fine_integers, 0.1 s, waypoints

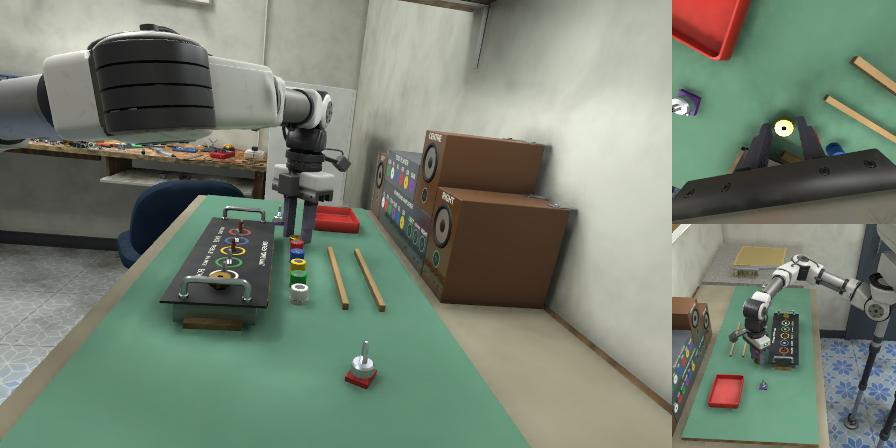R 736 97 37, 0 0 -100, 55 -83 0, 35. Base. Camera 579 -616 272, 29 92 -27, 95 -27 12
73572,9662,3749,-30085,-9045,81,3512,0,0,0

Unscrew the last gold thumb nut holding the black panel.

73298,8701,5749,-30085,-9062,73,3513,-54,-8,-1
